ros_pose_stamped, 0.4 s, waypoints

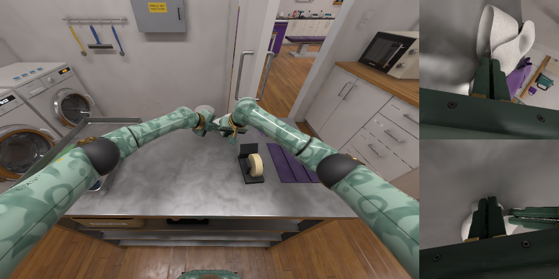R 642 -76 31, 41 22 -89, -6 98 21, 2. L 695 -34 33, 48 -62 -62, 40 -48 78, 3. Base. Head 0 45. Camera 163 0 477, 71 0 -71, 0 -100 0
right_pose: {position: {x: 0.6420, y: -0.0764, z: 0.0315}, orientation: {x: -0.005, y: 0.971, z: 0.112, w: 0.210}}
right_gripper: {position: 0.0019}
left_pose: {position: {x: 0.6949, y: -0.0335, z: 0.0326}, orientation: {x: 0.849, y: 0.300, z: 0.135, w: 0.414}}
left_gripper: {position: 0.0025}
base: {forward: 0.0000, left: 0.0000, turn_left: 0.000}
head: {pan: 0.000, tilt: 0.786}

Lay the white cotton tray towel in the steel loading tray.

right_pose: {position: {x: 0.6290, y: -0.0699, z: 0.1041}, orientation: {x: 0.214, y: 0.955, z: 0.117, w: 0.168}}
right_gripper: {position: 0.0004}
left_pose: {position: {x: 0.6670, y: 0.0380, z: 0.1113}, orientation: {x: 0.833, y: 0.463, z: 0.085, w: 0.291}}
left_gripper: {position: 0.0022}
base: {forward: 0.0000, left: -0.0002, turn_left: 0.000}
head: {pan: -0.001, tilt: 0.786}
